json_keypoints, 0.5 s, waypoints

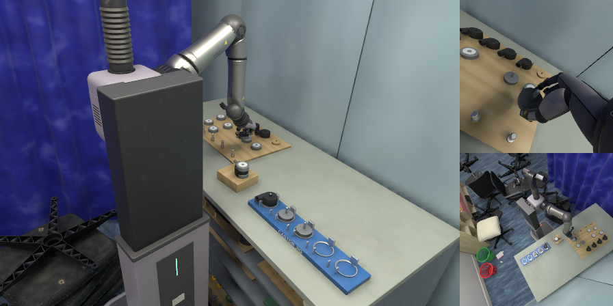R 128 -545 104, 37 -7 -93, -20 -98 0, 28, tips 13 12 104, 13 69 105, 5 38 52, -9 36 47. Base. Camera -776 369 763, 63 -59 -51, -66 -75 4
{"arm": {"points": [83.0, -536.4, 215.2, 132.5, -521.4, 104.2, 123.0, -568.9, 104.1], "thumb": [13.1, 12.3, 104.4], "index": [12.6, 68.8, 105.3], "middle": [5.2, 37.9, 52.5], "ring": [-9.0, 35.5, 47.3]}, "base": [0.0, 0.0, 0.000]}

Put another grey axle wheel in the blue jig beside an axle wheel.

{"arm": {"points": [-124.6, -466.4, 214.7, -76.8, -474.8, 103.7, -94.1, -503.6, 103.5], "thumb": [14.2, 29.8, 100.6], "index": [14.2, 50.4, 102.5], "middle": [5.2, 37.9, 52.4], "ring": [-9.0, 35.5, 47.2]}, "base": [-0.1, 0.2, 0.000]}
